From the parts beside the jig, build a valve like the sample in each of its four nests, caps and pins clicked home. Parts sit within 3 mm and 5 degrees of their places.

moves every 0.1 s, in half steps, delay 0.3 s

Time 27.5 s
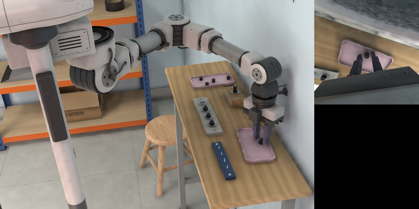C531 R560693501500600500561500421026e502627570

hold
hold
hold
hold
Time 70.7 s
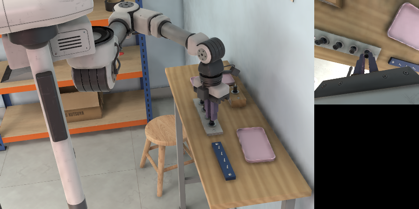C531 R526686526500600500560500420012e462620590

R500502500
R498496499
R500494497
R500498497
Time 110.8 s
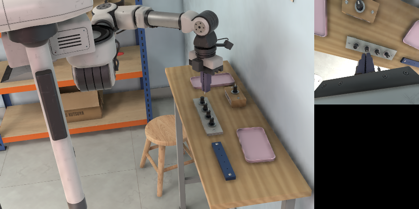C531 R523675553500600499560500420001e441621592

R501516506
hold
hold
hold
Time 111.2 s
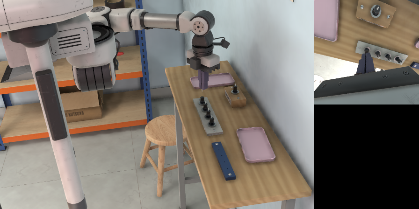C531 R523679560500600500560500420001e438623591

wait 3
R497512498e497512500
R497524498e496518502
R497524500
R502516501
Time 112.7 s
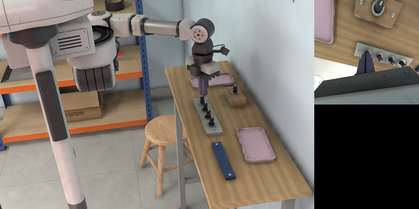C531 R523685560500600500560500420001e438627591

R500514500
R500518500
R500516500
R500514500
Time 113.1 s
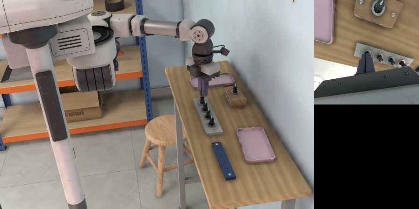C531 R523686560500600500560500420001e438627591

hold
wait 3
R498504499
R498496499
R500494500
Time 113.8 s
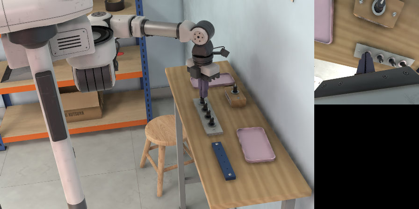C531 R523686560500600500560500420001e438627591

R500494500
hold
hold
hold
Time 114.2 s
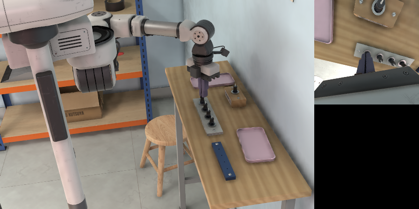C531 R523686560500600500560500420001e438627591

hold
hold
R500504500
R500506500500500500514
R500506500
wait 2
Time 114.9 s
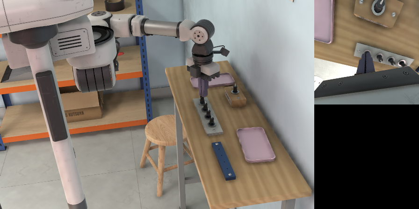C531 R523686560500600500560500420001e438627591

hold
hold
R500482500
R498462499
R495436496
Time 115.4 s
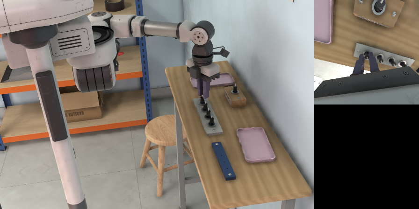C531 R523686560500600500560500420015e438627591

R490422493
R487422490e493470500
R486434489e494474498
R487454490
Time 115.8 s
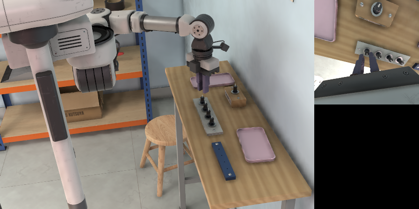C531 R522679559500600500560500420015e438623591

R490472493
R497486498
R500496500
hold
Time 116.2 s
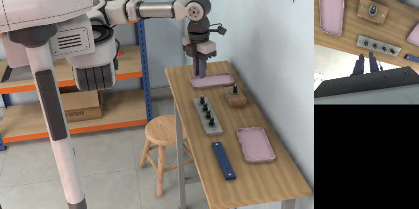C531 R519664557500600500560500420015e436617591

hold
hold
hold
hold
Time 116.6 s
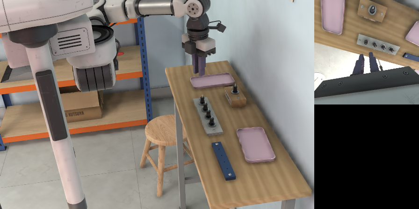C531 R519662557500600500560500420015e436616591

hold
hold
hold
hold
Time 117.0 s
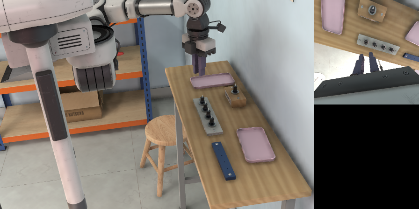C531 R519663557500600500561500420015e436616591

hold
hold
hold
hold
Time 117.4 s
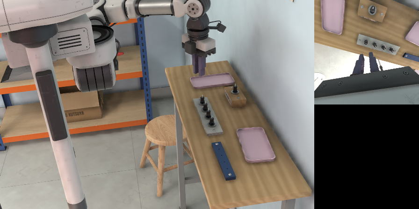C531 R519663557500600500561500420015e436616591

done
